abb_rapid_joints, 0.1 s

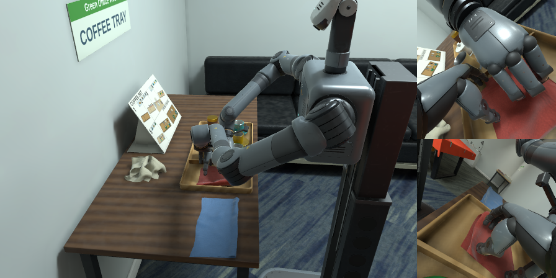R joints 32 80 -66 116 122 -39 -81, 384 -196 39, -1 17 -98, -4 98 17, 46, tips 17 15 123, 26 78 125, 6 78 125, -15 78 121. L joints 56 7 -73 74 61 -53 -15, 479 -195 38, 2 13 -99, -3 99 13, 80, tips 17 2 123, 28 -94 125, 6 -95 125, -17 -95 121. Torso joints 727. Base. Camera 260 1018 868, 15 -86 -49, -99 -16 -2
T_ROB_R: MoveAbsJ [32.5,79.6,-65.8,115.8,121.6,-38.9,-81.3], vmax, fine, tool0;
T_ROB_R: g_MoveTo 46.1;
T_ROB_R: Set_thumb [16.9,15.5,123.4];
T_ROB_R: Set_index [26.4,78.1,125.0];
T_ROB_R: Set_middle [5.6,78.1,124.5];
T_ROB_R: Set_ring [-15.4,78.4,121.3];
T_ROB_L: MoveAbsJ [55.6,6.8,-73.5,73.8,61.0,-53.5,-15.2], vmax, fine, tool0;
T_ROB_L: g_MoveTo 79.7;
T_ROB_L: Set_thumb [16.7,1.5,123.4];
T_ROB_L: Set_index [27.9,-94.5,125.1];
T_ROB_L: Set_middle [5.6,-94.9,124.6];
T_ROB_L: Set_ring [-16.9,-94.9,120.9];
Set_torso [726.9];
Set_base [0.0,0.0,0.0];

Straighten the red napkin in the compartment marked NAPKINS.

T_ROB_R: MoveAbsJ [32.1,78.5,-66.0,114.6,121.2,-38.9,-81.8], vmax, fine, tool0;
T_ROB_R: g_MoveTo 46.2;
T_ROB_R: Set_thumb [16.8,15.5,123.5];
T_ROB_R: Set_index [26.6,78.1,124.9];
T_ROB_R: Set_ring [-15.7,78.5,121.3];
T_ROB_L: MoveAbsJ [55.5,6.1,-73.6,72.2,61.3,-52.9,-16.1], vmax, fine, tool0;
T_ROB_L: g_MoveTo 79.8;
T_ROB_L: Set_thumb [16.9,1.4,123.4];
T_ROB_L: Set_index [27.4,-94.7,125.1];
T_ROB_L: Set_middle [5.6,-95.1,124.6];
T_ROB_L: Set_ring [-16.7,-94.6,120.8];
